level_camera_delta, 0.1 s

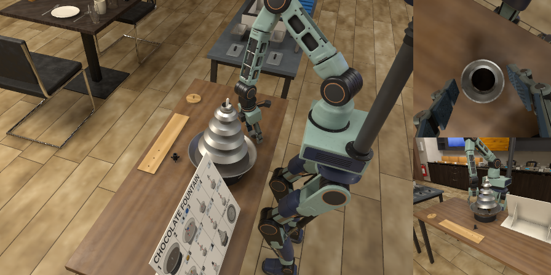R 257 1018 1097, 27 96 13, 43 0 -90, 76. Base. Camera 1777, 3 69 72, 100 -4 0

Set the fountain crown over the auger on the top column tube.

R500500500500499500476 B500500500
